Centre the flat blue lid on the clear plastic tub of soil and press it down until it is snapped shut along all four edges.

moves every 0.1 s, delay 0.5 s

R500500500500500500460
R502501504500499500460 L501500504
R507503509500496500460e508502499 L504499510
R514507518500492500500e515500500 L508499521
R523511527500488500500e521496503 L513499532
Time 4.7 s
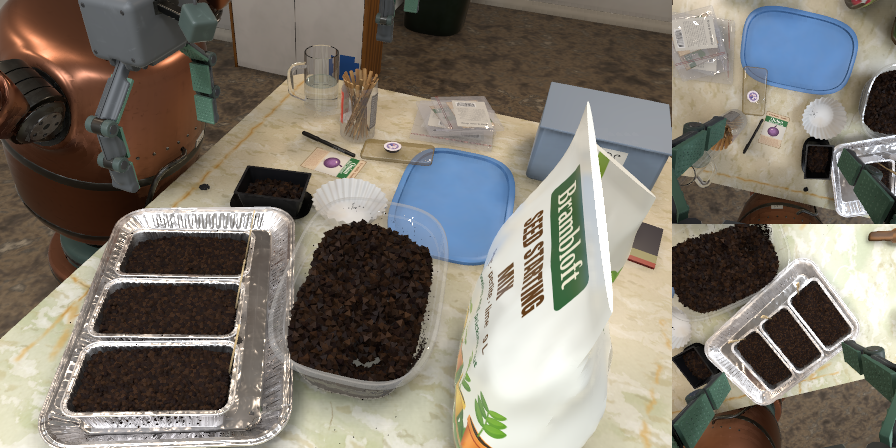C541 R453586375500600500461500408138e373556362 L527588479500600500461500408138e487542556

R530516536500485500500e526490508 L517500542
R535518543500483500460 L520500550
R538520546500481500460 L522500554
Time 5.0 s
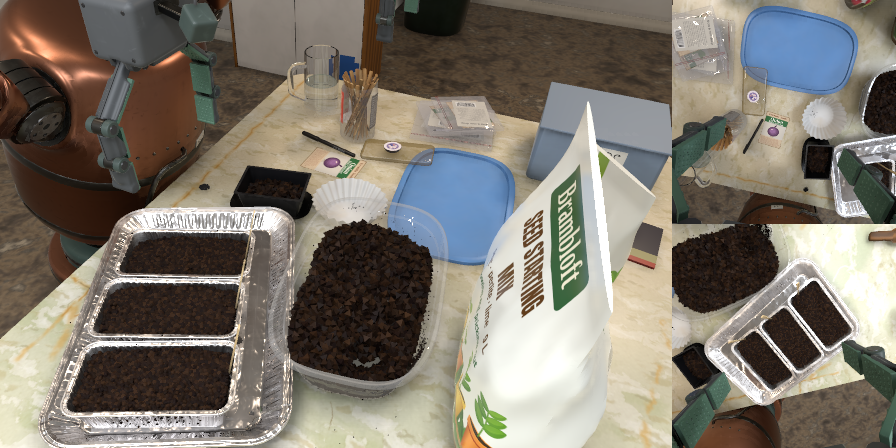C541 R453586375500600500461500408138e373556362 L527588479500600500461500408138e487542556

R539520547500480499460 L523500556e499511535
R540520547501480499460 L522500552e497509530
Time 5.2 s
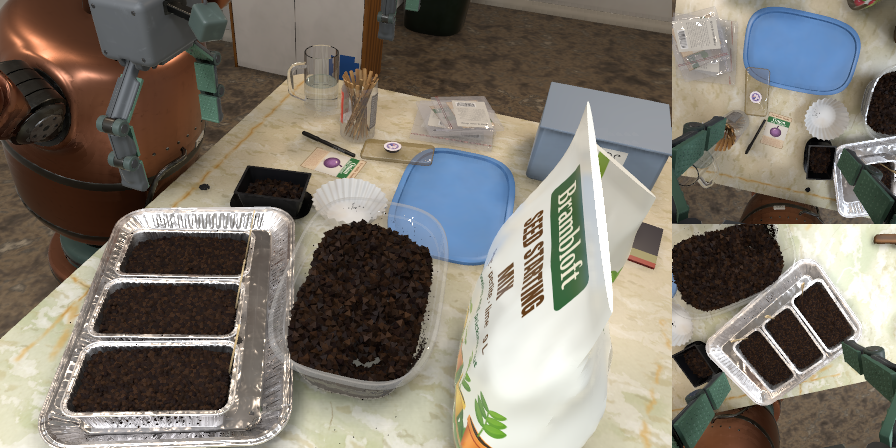C541 R456587378500600500465500406138e375556362 L528588481500600500461500408138e488543558

R539520547501480499460 L519500548
R539521547501480499460e543493520 L515499538
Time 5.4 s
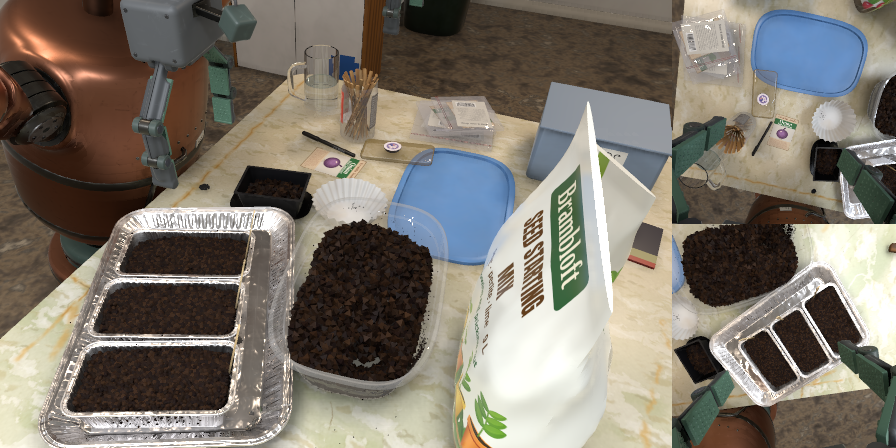C541 R461590383499600500473500404128e380554363 L531588488500600500461500408138e488544563

R539521546500480499460e543495522 L512500528
R539520547500480499464e544497524 L506499516
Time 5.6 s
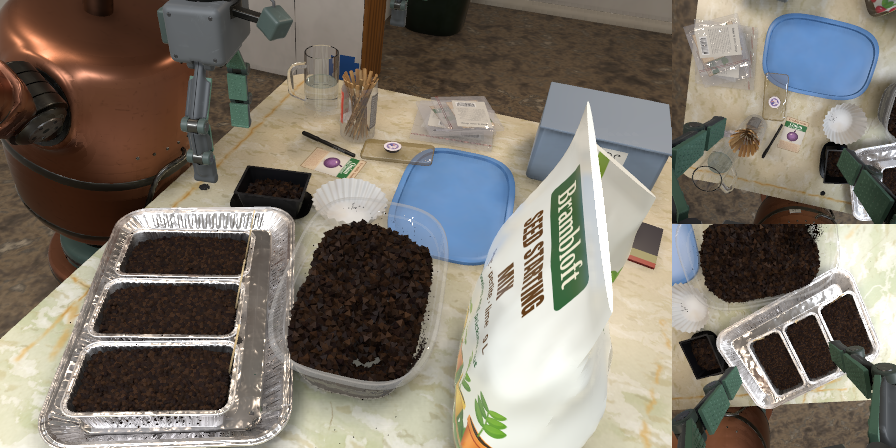C541 R467594392499600500484499401110e386552366 L535588498500600500461500408138e488546570

R539520546501480499500e546501525 L502500507
R540520546501480499500e546504527
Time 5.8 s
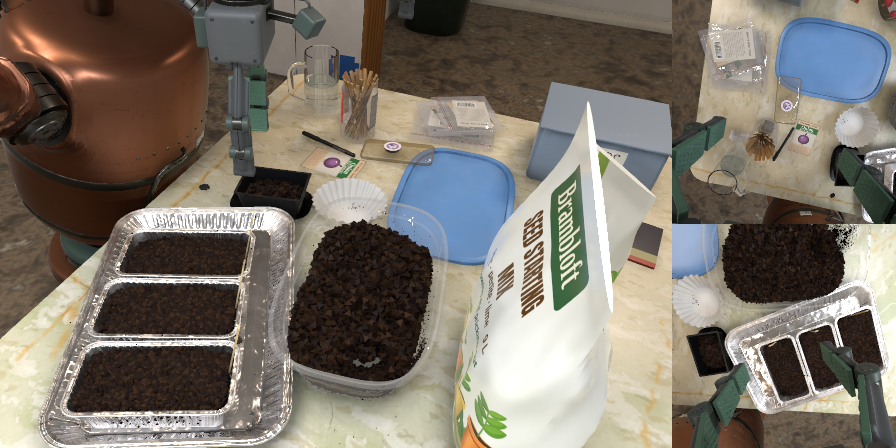C541 R474597400499600499497499400092e393550369 L539588507500600500461499408138e488548576

R540521546501480499500e546507528 L500500500
R539520547500480499500e546509531
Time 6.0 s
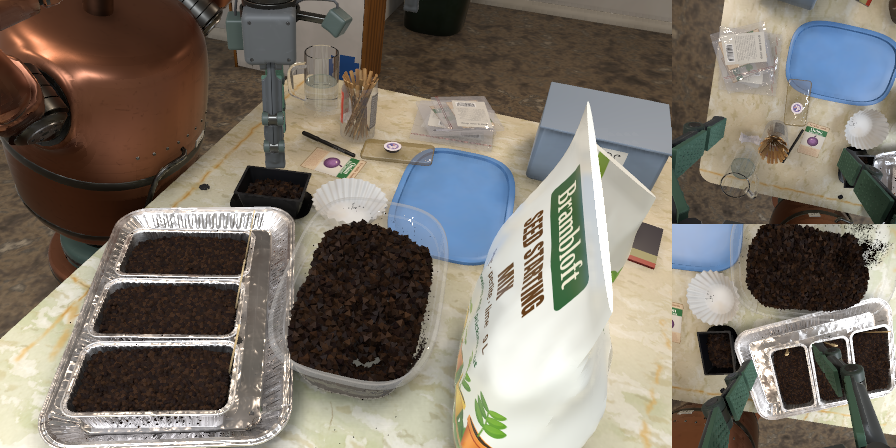C541 R481601408499600500509500400074e401549372 L542588515500600499461499408138e487549580

R539520547500480499500e544510533
R539521546500480499500e542513534
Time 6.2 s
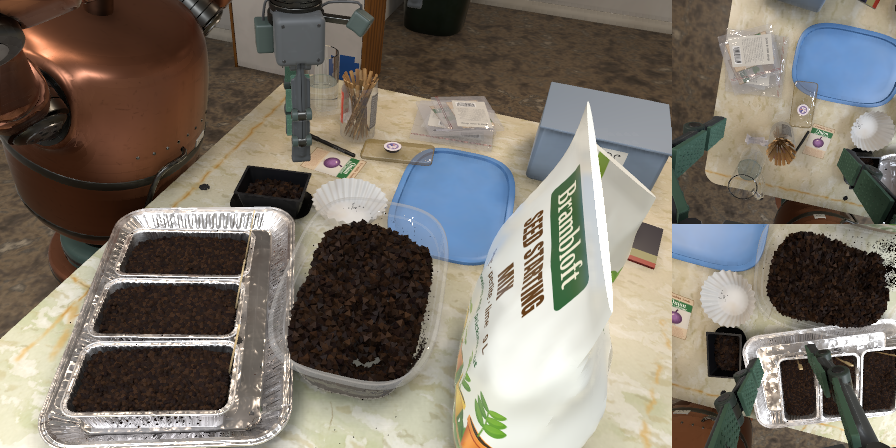C541 R488605416499600499521499402056e410548377 L544588519500600500461499408138e487550582

R539523546501480499500e542517535
R538526544501480499500e540520535
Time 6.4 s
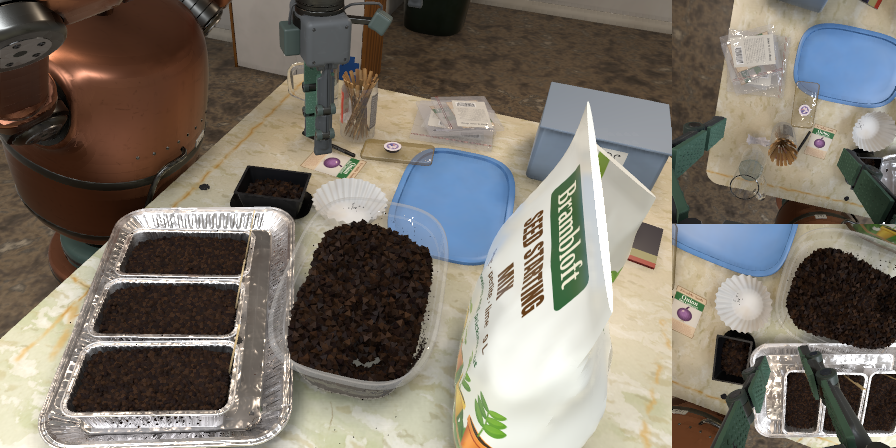C541 R493607423499600500530500405042e418549381 L544588519500600500461500408138e487550582

R536530542500479499500e538523535
R534535540500479499500e534526533
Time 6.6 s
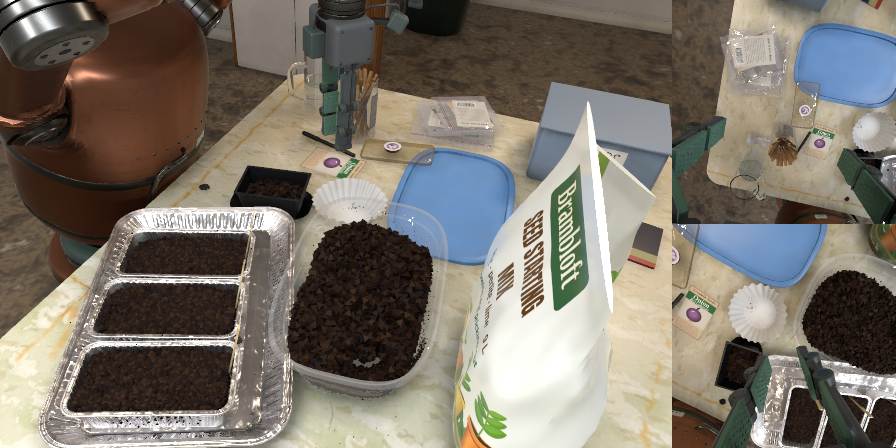C541 R502612433499600500545500410038e426550387 L544588519500600500461500408138e487550582

R531541537500479499500e532529531
R528546533501479499500e529531527
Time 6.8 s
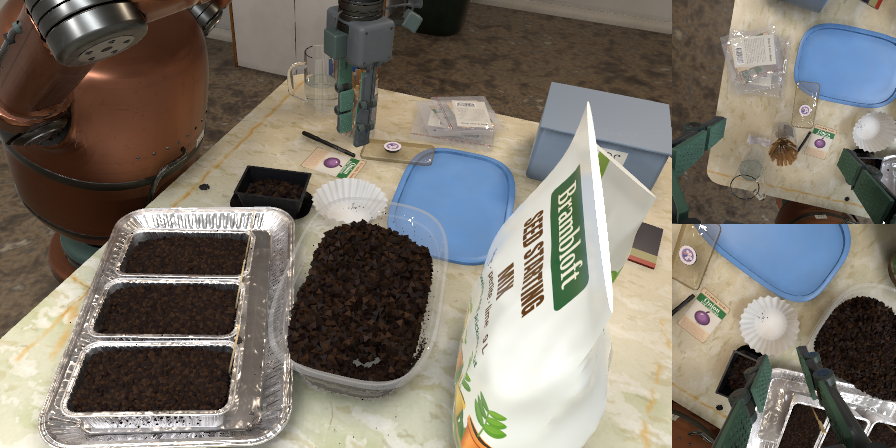C541 R508615439499600499553500415038e435552393 L544588519500600500461500408138e487550582

R525550529500479499500e525533524
R521550524500481499500e522532521
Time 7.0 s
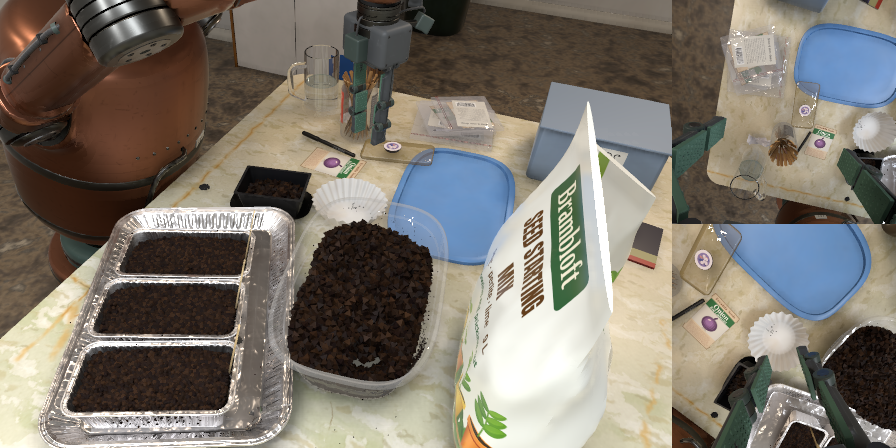C541 R516620449499600500565501424038e442556400 L544588519500600500461500408138e487550582

R517549519500483498500e519531516
R513541513500487499500e512525510
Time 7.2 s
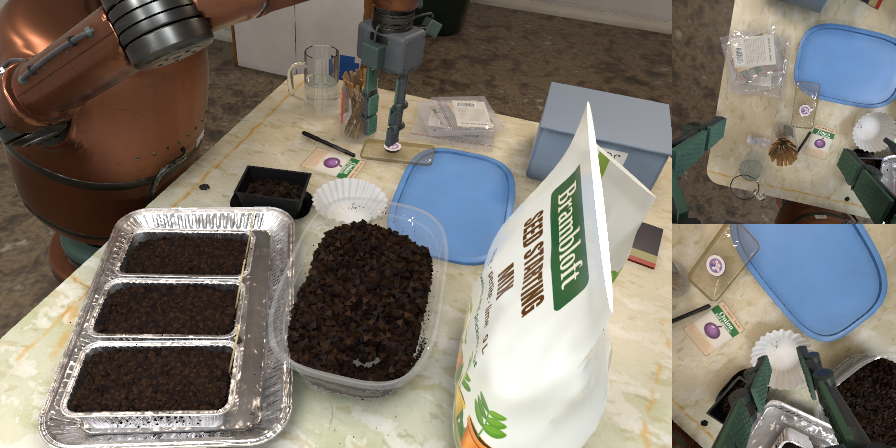C541 R521624455499600500572501431038e449560406 L544588519500600500461500408138e487550582

R508531508500490499500
R504517504
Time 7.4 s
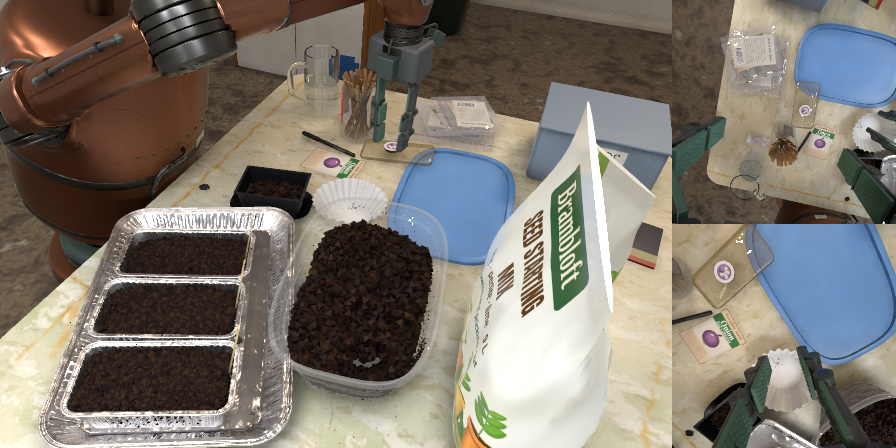C541 R526632461499600500581501441038e455566412 L544588519500600500461500408138e487550582

R501508502500497499500
hold
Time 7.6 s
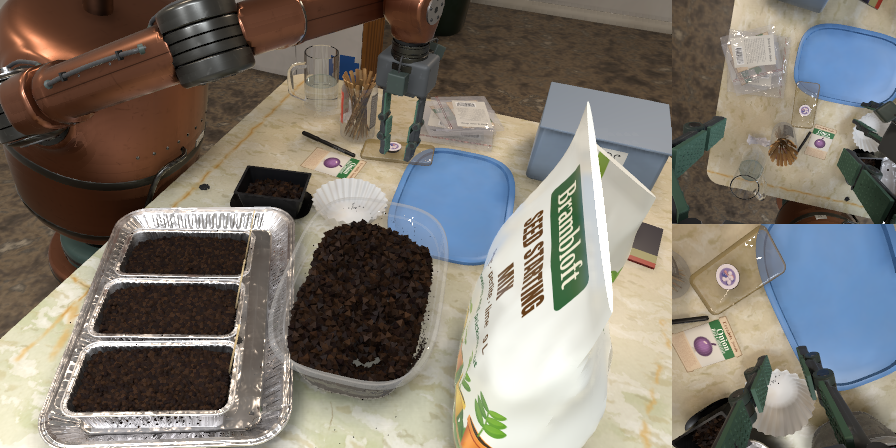C541 R531641466499600500588501452038e459572416 L544588519500600500461500408138e487550582

hold
L499499500
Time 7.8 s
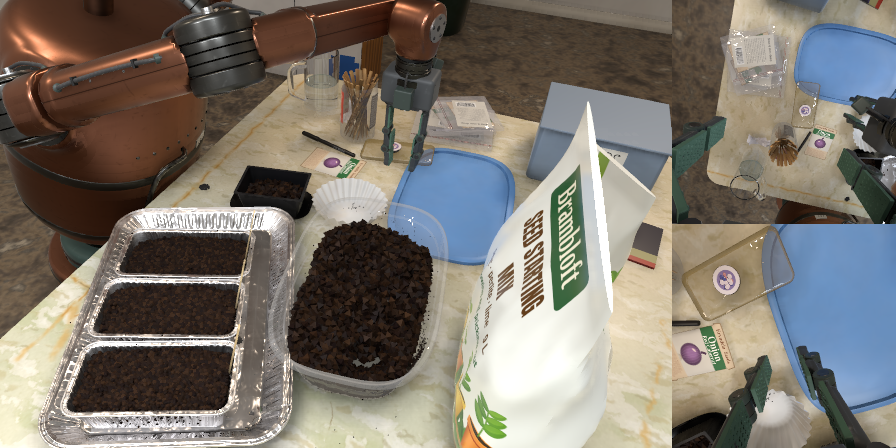C541 R534650470499600500592501461038e462577419 L544588519500600500461500408138e487550582

hold
hold
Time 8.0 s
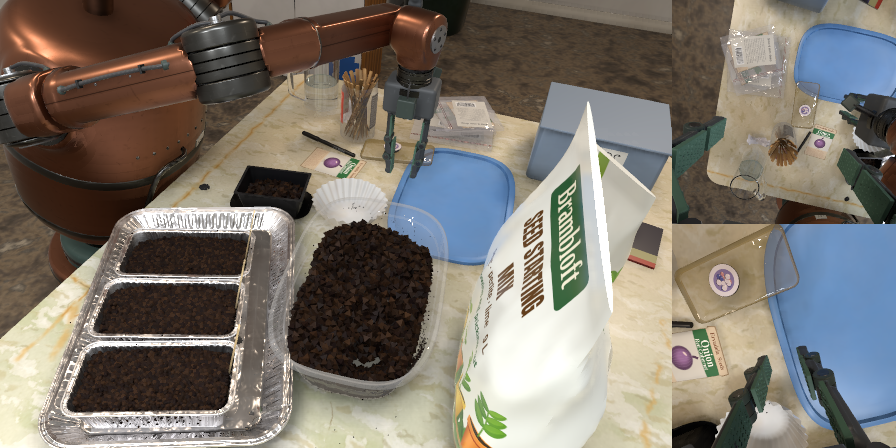C541 R535656472499600500594501467038e463580420 L544588519500600500461500408138e487550582

hold
L499499500
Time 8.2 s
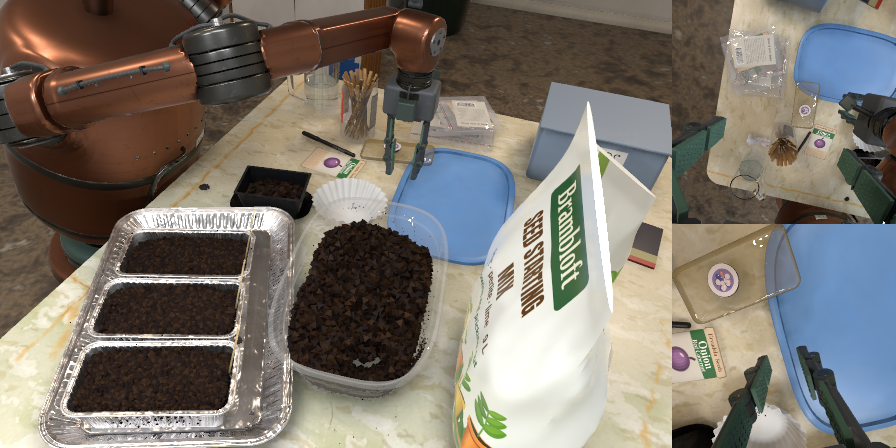C541 R535656472500600499595500468038e463580420 L544588519500600500461500408138e487550582

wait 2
R500500500 L499499500
R500502500
R501504500
R501506500
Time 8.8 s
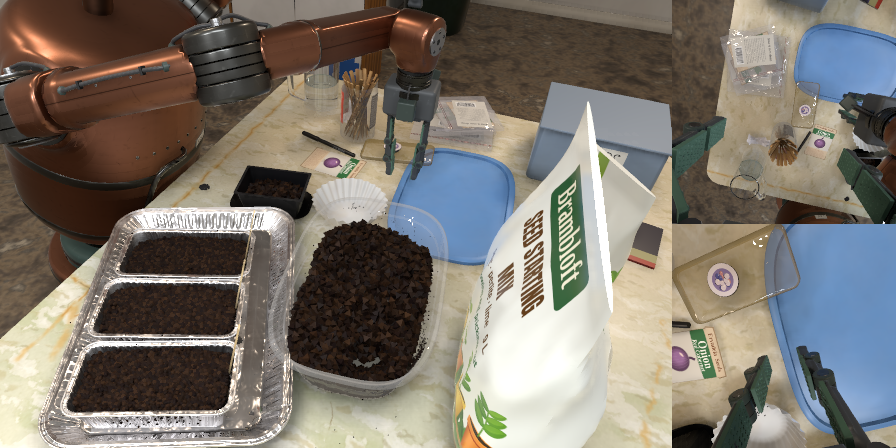C541 R535656472500600500595500468038e463580420 L544588519500600500461500408138e487550582

R501506500
R500506500
R500506500
R500506500
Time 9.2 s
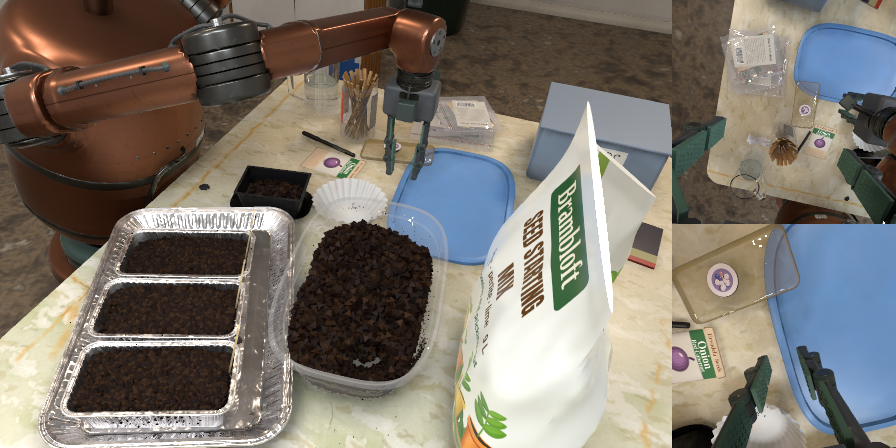C541 R535657472500600500595500468038e463580420 L544588519500600500461500408138e487550582

R500506500
R500506500
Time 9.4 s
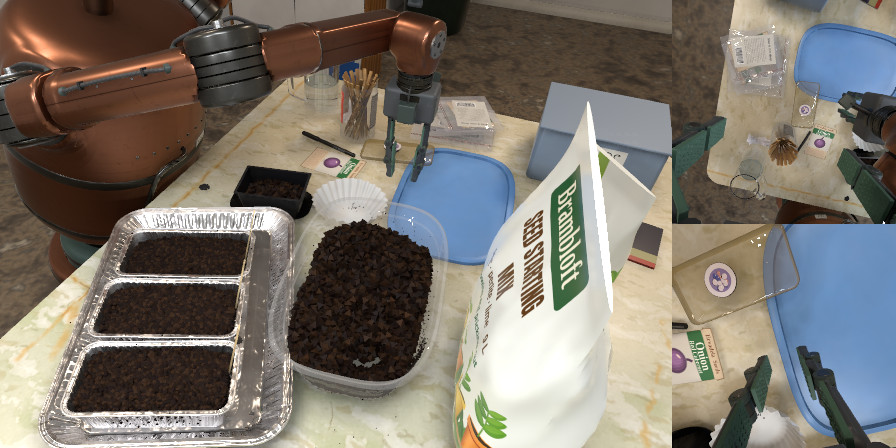C541 R536658472500600500595500468038e463581420 L544588519500600500461500408138e487550582

R499506500
R499505500
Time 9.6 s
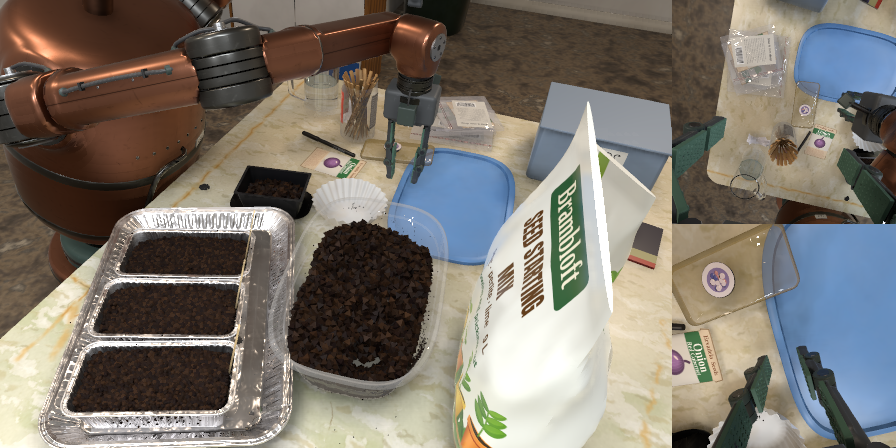C541 R536659472500600500595500468038e464581420 L544588519500600500461500408138e487550582

R499505500
R500505500
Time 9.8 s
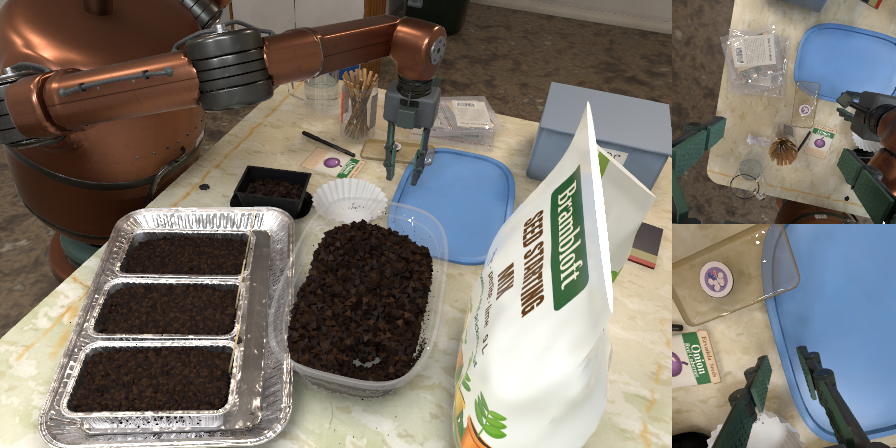C541 R536660472500600500595500468038e464582420 L544588519500600500461500408138e487550582

R500506500
R500506500
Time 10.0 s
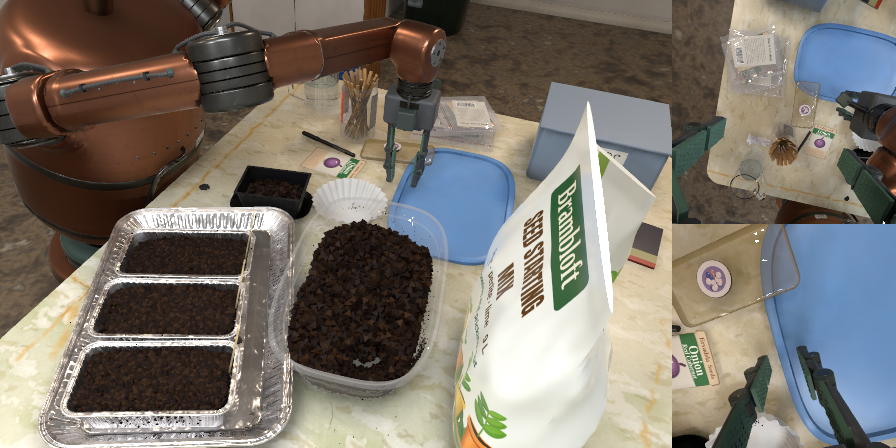C541 R536661472500600500595500468038e464583420 L544588519500600500461500408138e487550582

R499506500
R499506500
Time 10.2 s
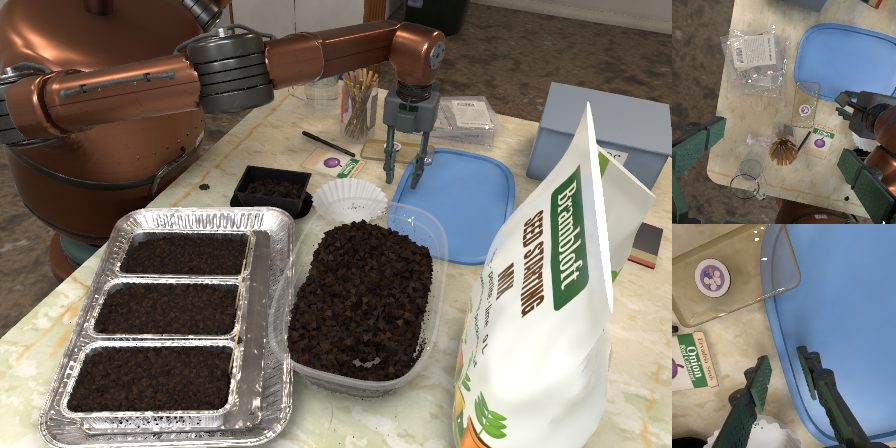C541 R536662472500600500595500468038e464583420 L544588519500600500461500408138e487550582

R500499500
R499499500
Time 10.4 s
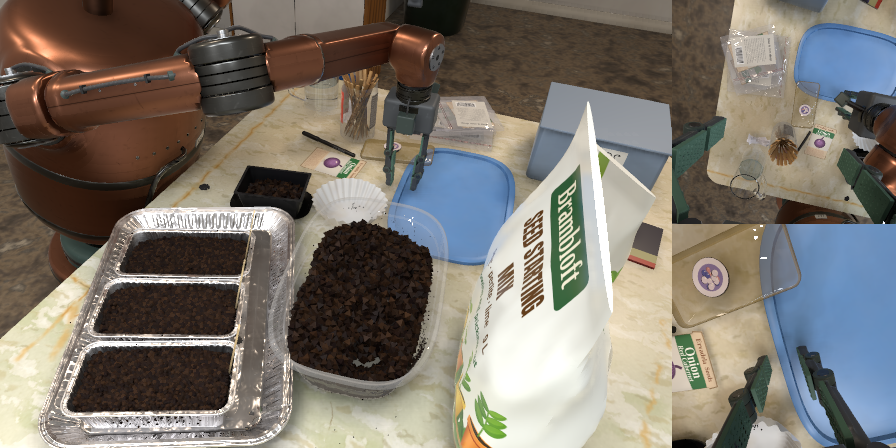C541 R536663472500600499595500468038e464584419 L544588519500600500461500408138e487550582

hold
hold
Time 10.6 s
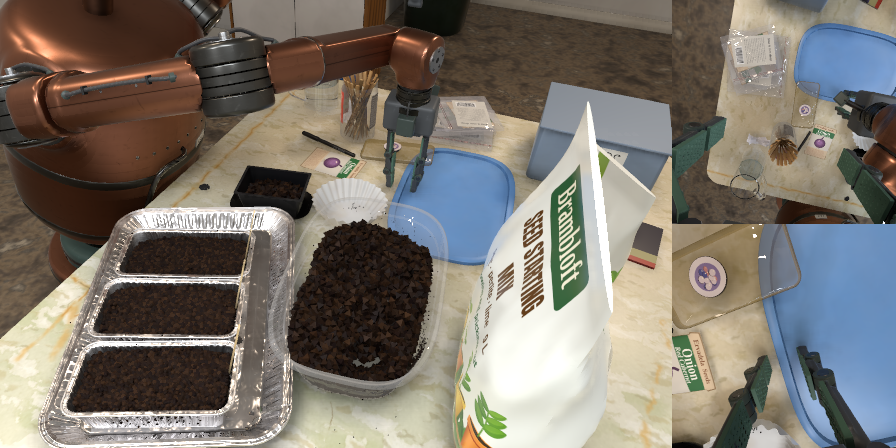C541 R536664471500600499595500468038e464585419 L544588519500600500461500408138e487550582

hold
R500500500
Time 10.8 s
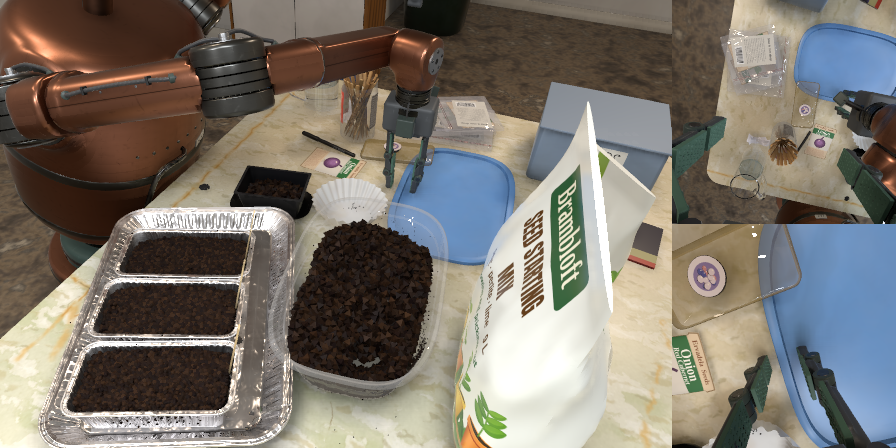C541 R536665471500600500595500468038e464585419 L544588519500600500461500408138e487550582

R500500500500500500462
hold
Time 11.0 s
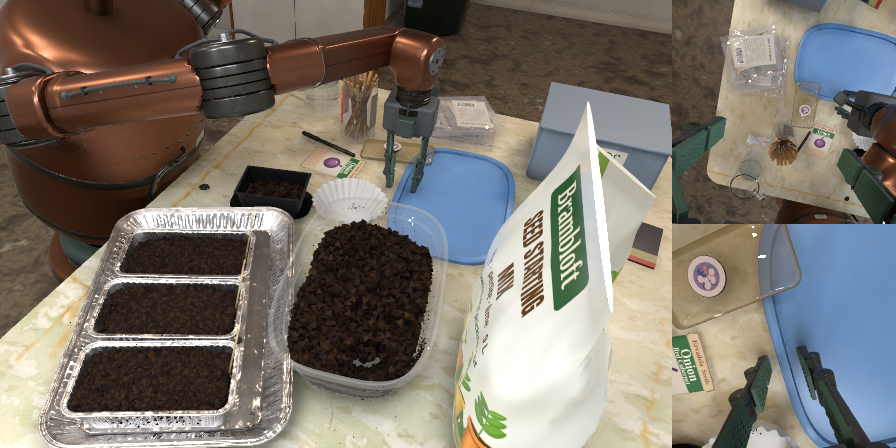C541 R536665471500600499595500468038e465585419 L544588519500600500461500408138e487550582

hold
hold
R500500500
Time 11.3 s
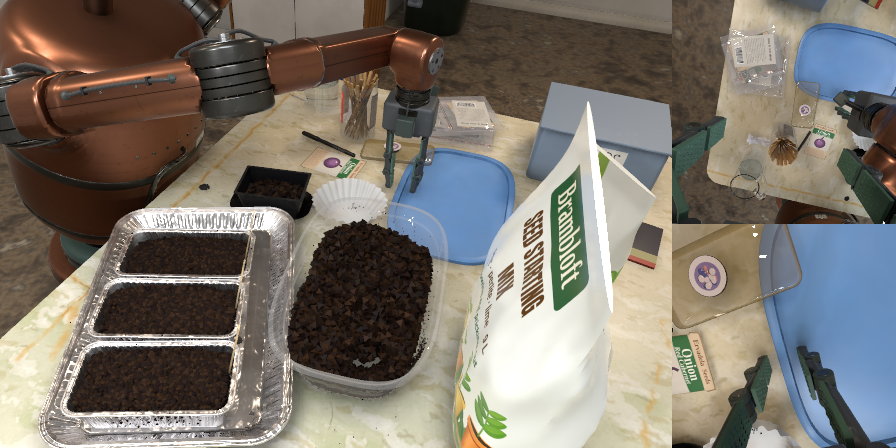C541 R536664472500600500595500468038e464585419 L544588519500600500461500408138e487550582

hold
hold
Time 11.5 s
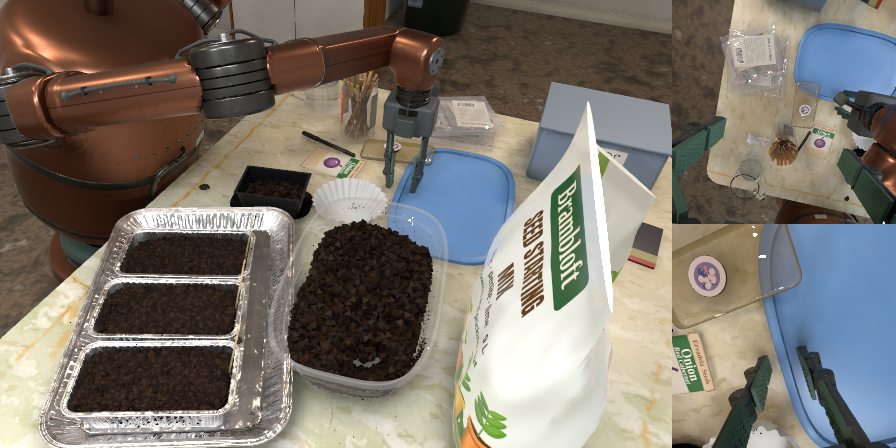C541 R536665471500600500595500468038e465585419 L544588519500600500461500408138e487550582

R499499500500500498500
R500498500498500495500
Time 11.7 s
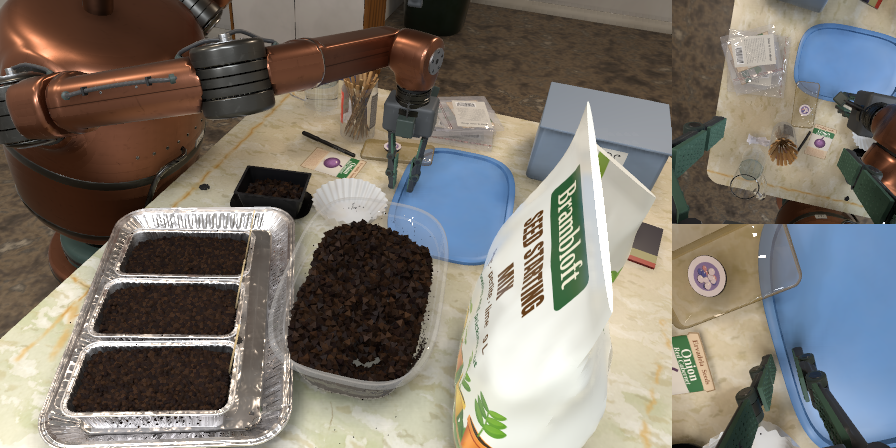C541 R536665472500600500595500468022e465585419 L544588519500600500461500408138e487550582

R500496500497500490500
R501494500495500485500
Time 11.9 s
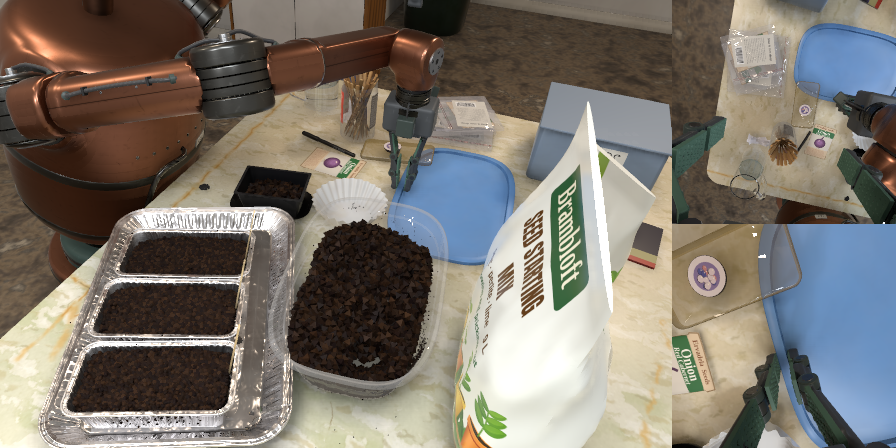C541 R536665472500600500595500468014e465585419 L544588519500600500461500408138e487550582

R503493499494500482500
R505493499493500480500e489477492
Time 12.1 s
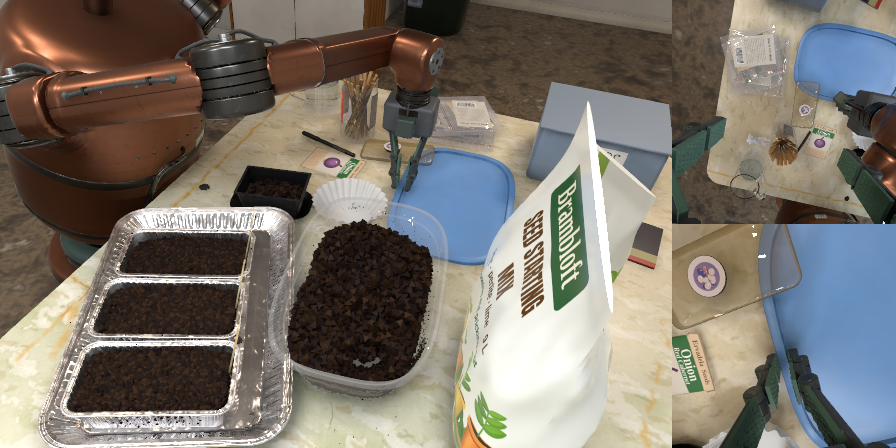C541 R536665472500600499595500468014e465585419 L544588519500600500461500408138e487550582

R508494498493500479500e490478496
R511492498493500479500
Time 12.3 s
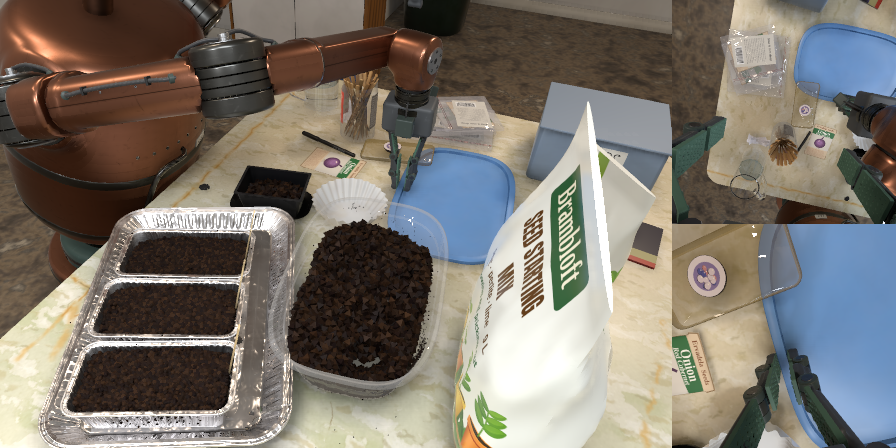C541 R536665472502600499595498468013e464584419 L544588519500600500461500408138e487550582

R515483497494500482500
R517473496496500487500
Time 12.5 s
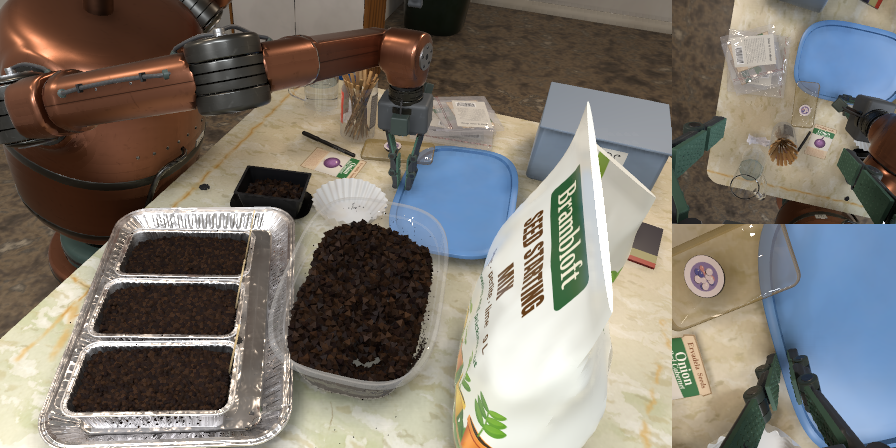C541 R536664472510599496594489468013e463582416 L544588519500600500461500408138e487550582

R512458497499500494500
R501446500501500502500
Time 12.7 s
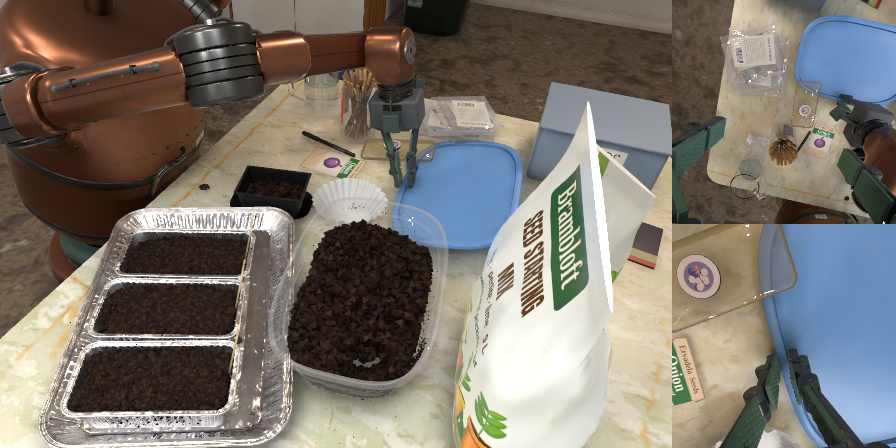C541 R537663471522597492592477469013e461578415 L544588519500600500461500408138e487550582

R489441502503500510500e489477503
R482445501505500516500e490479505
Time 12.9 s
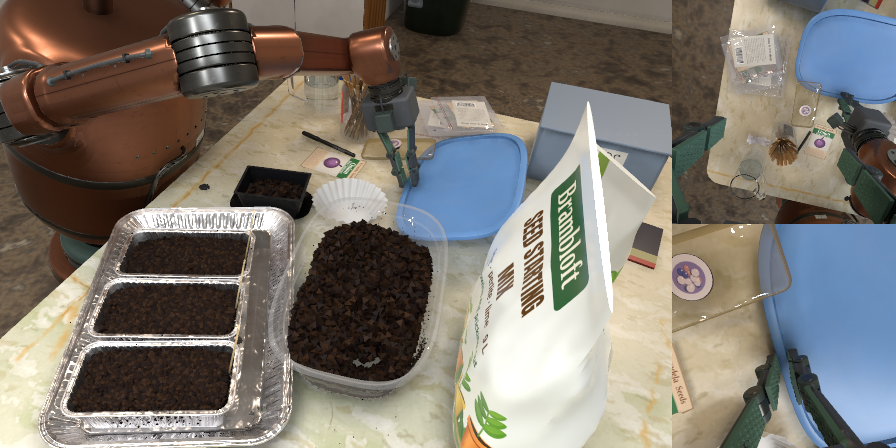C541 R538662471531594488589467469013e459574415 L544588519500600500461500408138e487549582

R474456494506499518500
R466466484506499518500
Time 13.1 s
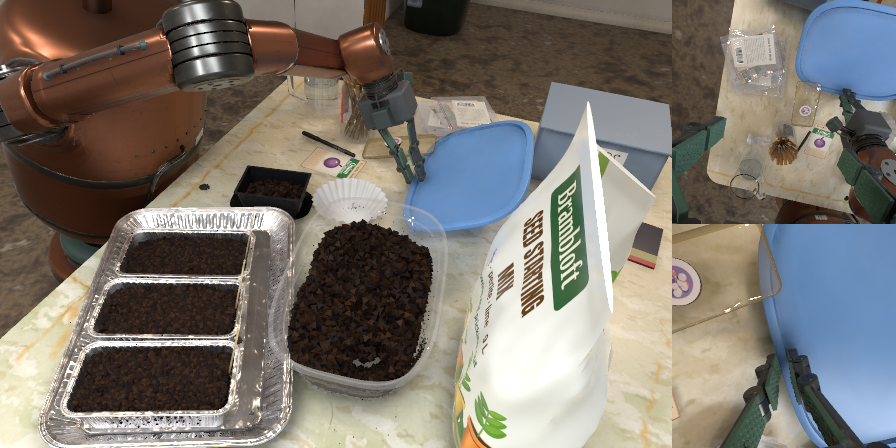C541 R542658470543589484584455471013e459572415 L544588519500600500461500408138e487549582

R458478472504498514500
R454489462503498511500e477492458
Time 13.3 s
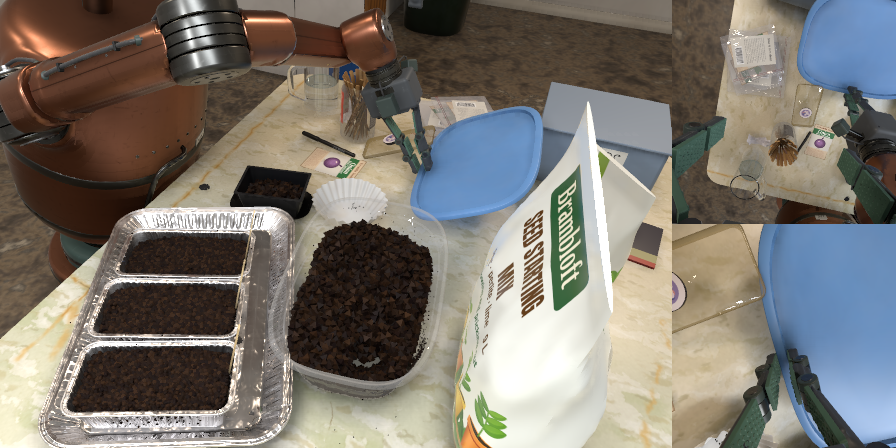C541 R543649470543589485584454471013e457569415 L544588519500600500461500408138e487549582

R453497456502497510500e473493454
R452498454502497510500e470495453
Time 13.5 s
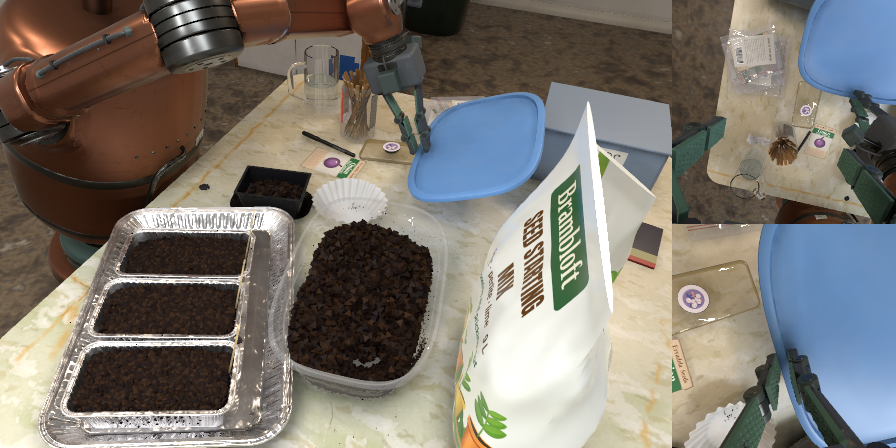C541 R540639470535593487588462470013e455565415 L544588519500600500461500408138e487550582

R452498454502497510500e469498455
R453499454502498509500e468501456
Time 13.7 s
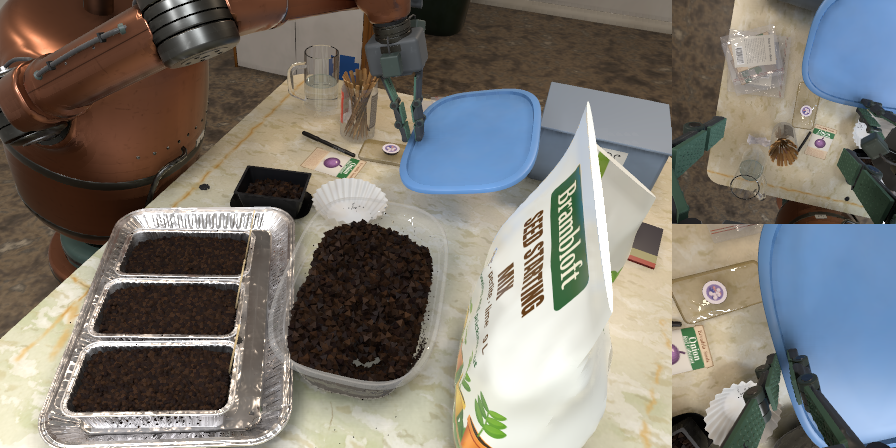C541 R537634469527596490591471469013e453562413 L544588519500600500461500408138e487550582

R455501451502498509500e467503458
R459502448502498509500e466505460
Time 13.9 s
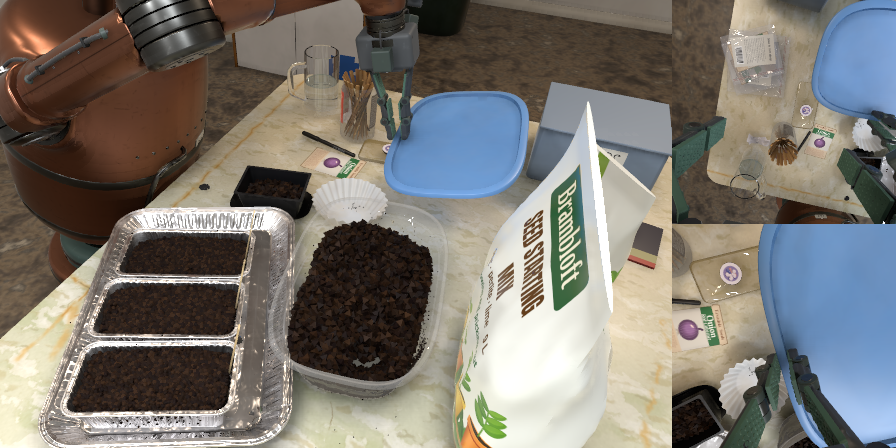C541 R527630463519598494593480470013e449561406 L544588519500600500461500408138e487550582

R463502445e465506462
R467503443500499504500e460507462
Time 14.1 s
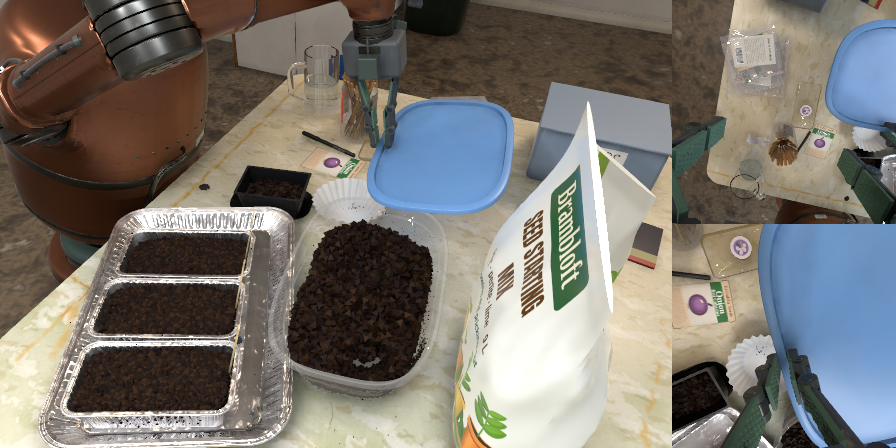C541 R519629454513599496595486472013e444560398 L544588519500600500461500408138e487550582

R472504440e460509464
R476505439e461510468
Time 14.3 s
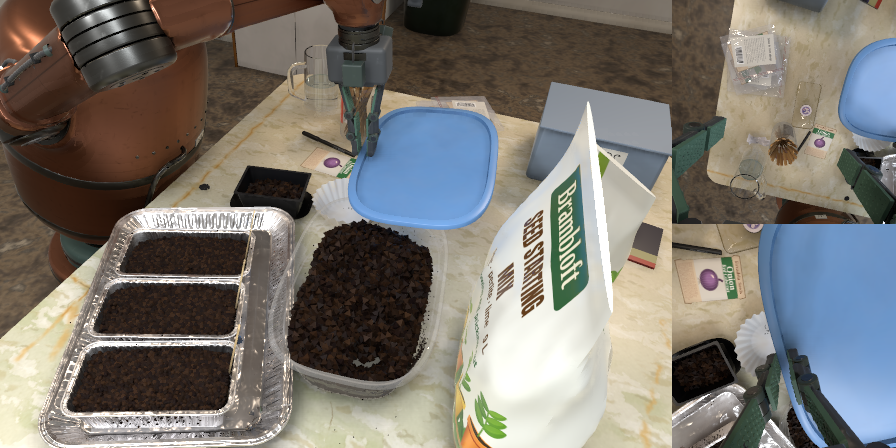C541 R511629447508600497596491473013e438560390 L544588519500600500461500408138e487550582

R480505438e463512471
R482505439e463512474
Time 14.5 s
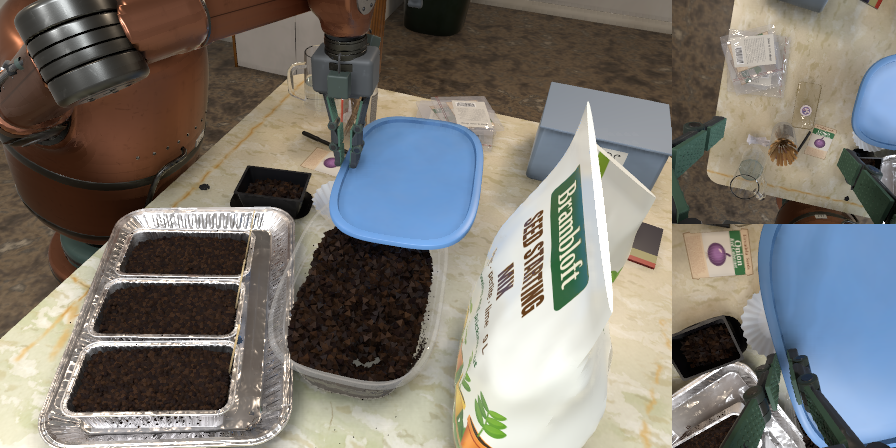C541 R504629438504600499597496474013e432560382 L544588519500600500461500408138e487550582

R483504443e467512478
R484504449e469510482
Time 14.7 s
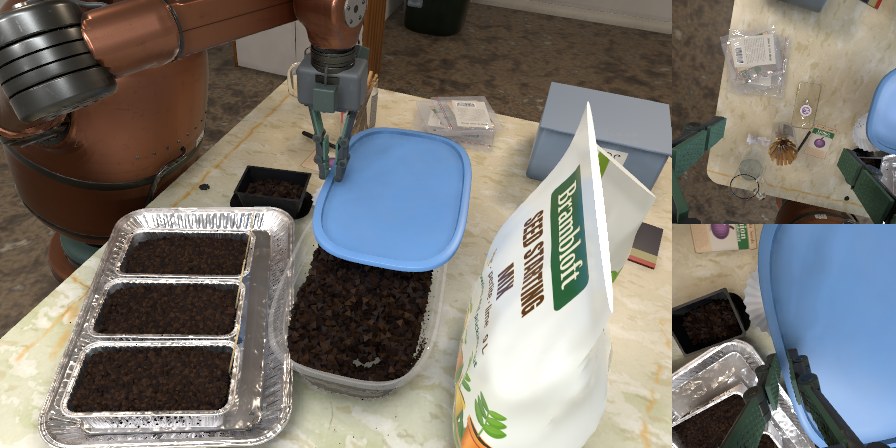C541 R498629428501600500597499475013e425561375 L544588519500600500461500408138e487550582

R488503461
R492502473
